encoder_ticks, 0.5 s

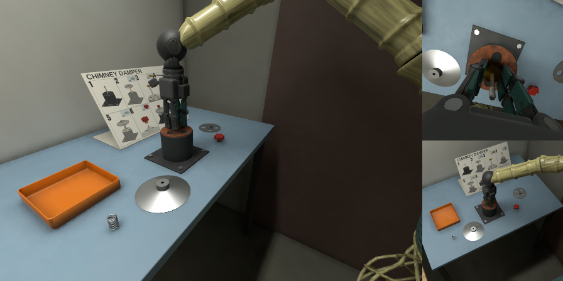R joints 136 32 26 95 131 59 51, 792 -295 132, 0 0 -100, -36 -93 0, 32. Torso joints 559. Camera 570 289 375, 15 -88 -45, -98 -18 3
3593,2408,2349,3131,3539,2725,2625,32,559

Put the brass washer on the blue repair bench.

3617,2408,2354,3127,3551,2750,2618,21,559
